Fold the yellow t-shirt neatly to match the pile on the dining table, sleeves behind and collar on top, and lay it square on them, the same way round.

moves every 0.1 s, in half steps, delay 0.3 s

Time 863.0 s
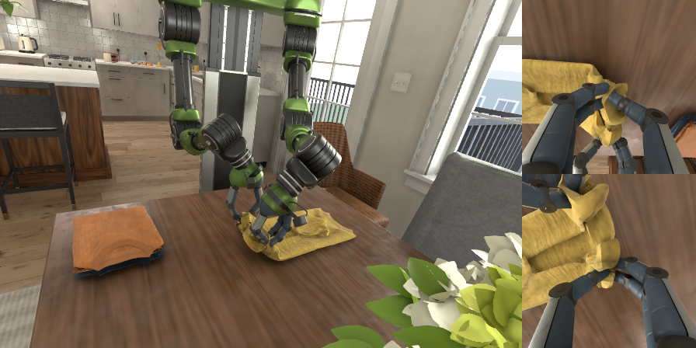C523 R500597405505598480404500472000t500493641i512510645m488510645e440570483 L515596383489599509414496448000t500506641i512493644m488493644e533548473

R524468518497496500500 L526468516498498506500
R526468519497496500500 L526468519498498506500
R526468519497496503500 L528468520
R526468519497496503500 L528468520496498505500
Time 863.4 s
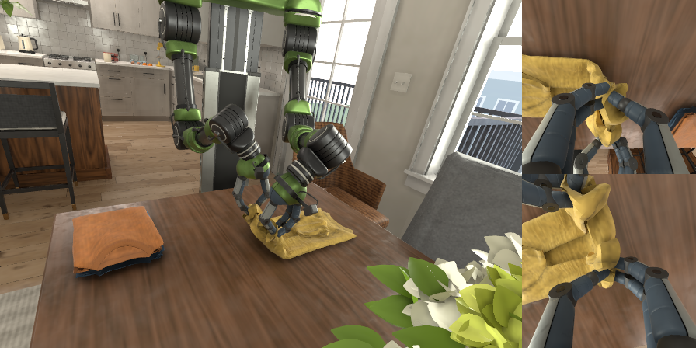C523 R504591408506598479405499470000t500493641i512510645m488510645e441570483 L519590385486599508415492448000t500506641i512493644m488493644e536550475

R528468520497496503500 L528468520
R528470520 L528472520496500505500
R529472521499496502500 L530474520498500506500
R529476521499496502500 L529476519498500506500
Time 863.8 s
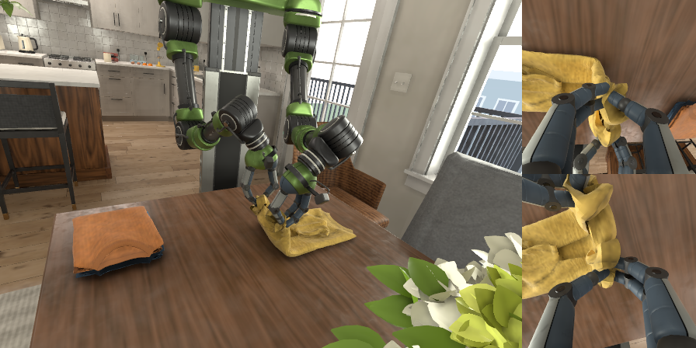C523 R508585410505597477405497468000t500493641i512510645m488510645e444569482 L524585388484598506416489447000t500506641i512493644m488493644e538552478

R528478520497496503500 L529476519498498506500
R526482519 L526480519496500505500
R526482519497498503500 L525482520496500505500
R526484519497498503500 L526486519496500505500
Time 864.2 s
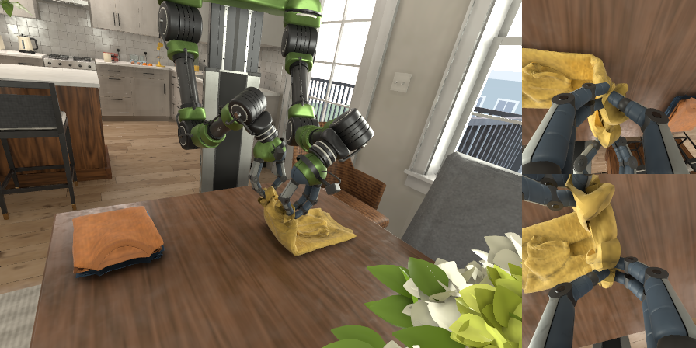C523 R512581413504597476406496466000t500493641i512510645m488510645e447568481 L528581391481598504416486447000t500506641i512493644m488493644e541554480

R524486518497498503500 L524488518498500506500
R524490518497498503500 L524488518498500506500
R523492516497498503500 L523492516
R515496513 L515494513497500503500
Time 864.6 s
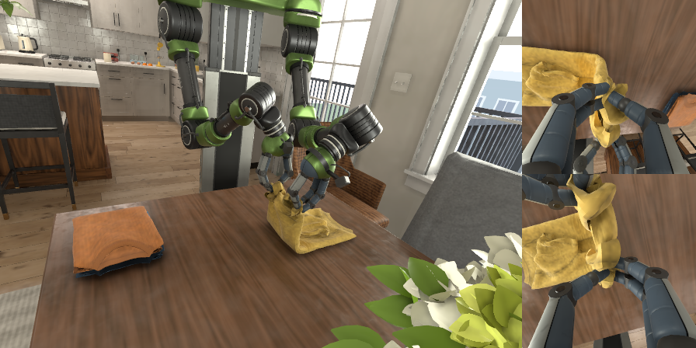C523 R518577417502597475407493465000t500493641i512510645m488510645e450567481 L533577394478597502417482447000t500506641i512493644m488493644e543555482

R506498508 L508498506499500502500
hold
hold
hold
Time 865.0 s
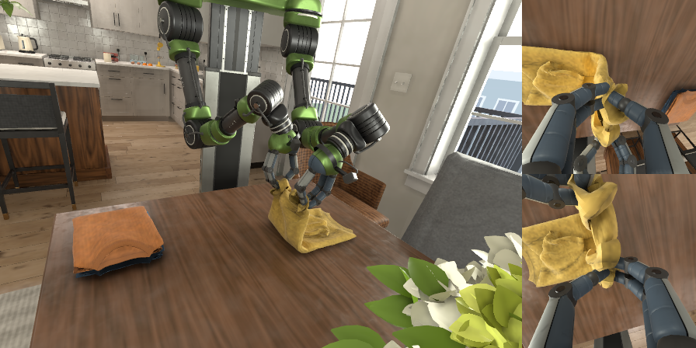C523 R521576419501596474407491464000t500493641i512510645m488510645e453567481 L537575396475597501417479448000t500506641i512493644m488493644e545556484

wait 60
R503496505 L503496505499500502500
R511492509499498502500 L508492509
R515490513 L514490511497500503500
R517492514 L517492514496500505500
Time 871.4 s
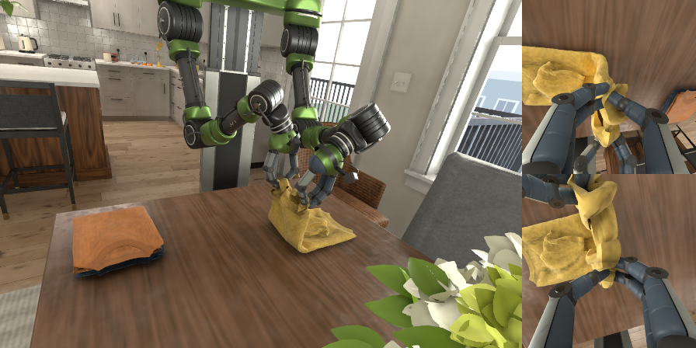C523 R521576419501596474407491464000t500493641i512510645m488510645e453567481 L537575396475597501417479448000t500506641i512493644m488493644e545556484

R519496515500498503500 L520496514496500505500
R519500515499498504500 L521500515496500505500
R522504518 L521504515496500507500
R523508519497498503500 L524508518496500507500
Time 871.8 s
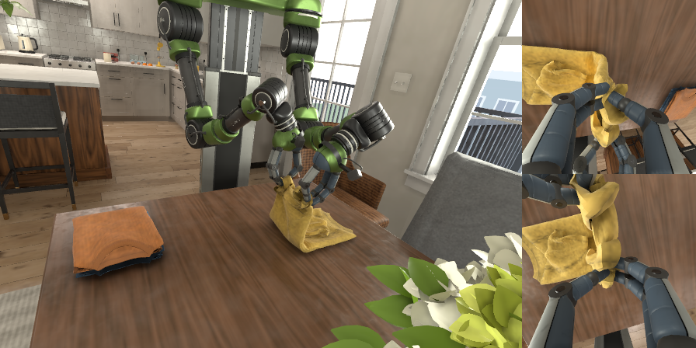C523 R524574421500596473407490464000t500493641i512510645m488510645e454566481 L539574398473596499418477448000t500506641i512493644m488493644e547557485

R525514520497498503500 L527512517495500509500
R528518520496498505500 L529518519494500508500
R529524521496498505500 L530524520494500508500
R531526523496498505500 L532528521494500508500
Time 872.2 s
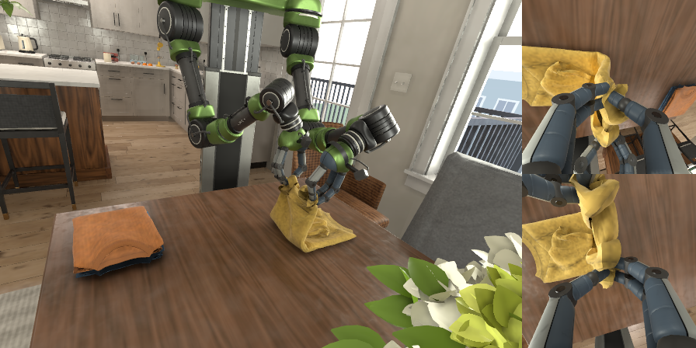C523 R528575423498596472408488463000t500493641i512510645m488510645e457565481 L543574400469595497419472449000t500506641i512493644m488493644e549558488

R529530521496498505500 L532530521494500511500
R529530521496498505500 L529530521494500511500
R528530520495498506500 L529530519495500509500
R528528520 L527530517495500509500i500520490
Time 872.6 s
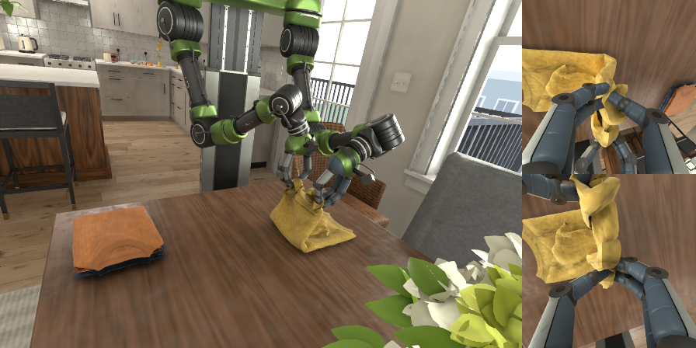C523 R533579427496595470409484462000t500493641i512510645m488510645e459565483 L548578403465593494420467450000t500506641i512493644m488493644e551560492

R526530519496500505500 L527530517494500508500
R525530520498500506500 L526530519494500508500
R523532519496500507500 L526532519494500508500m500518491
R523532519495500506500 L524532518495500509500
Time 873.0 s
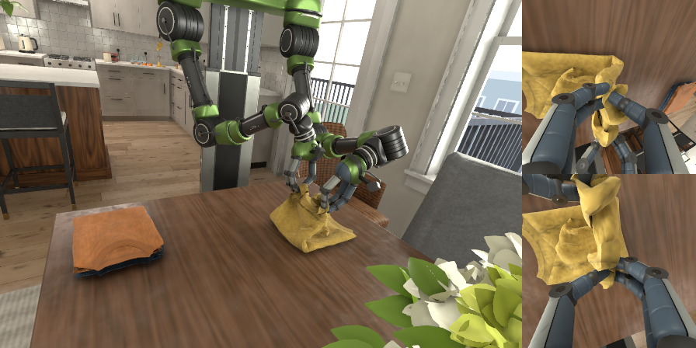C523 R538583430493595468410480462000t500493641i512510645m488510645e461565485 L553583406459591491422460451000t500506641i512493644m488493644e553562495

R523532516495500506500t500522487 L524534518496500507500
R523532519496500505500m500479489 L523532516495500506500
R523530516496500505500 L521530515495500506500
R520528517496500505500 L520528514495500506500
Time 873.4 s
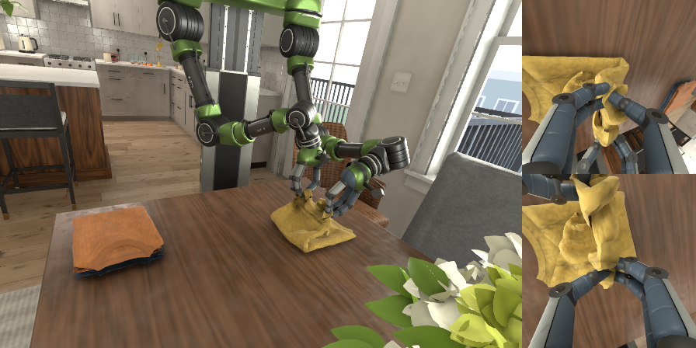C523 R542589433489593466411476463000t500493641i512510645m488510645e463564486 L558588409455588488425455452000t500506641i512493644m488493644e554563499

R519526515496500505500 L520526514495500506500
R519526515496500505500 L520526514495500506500
R517524514496500505500 L517524514496500505500
R517524514496500505500 L517524514496500505500
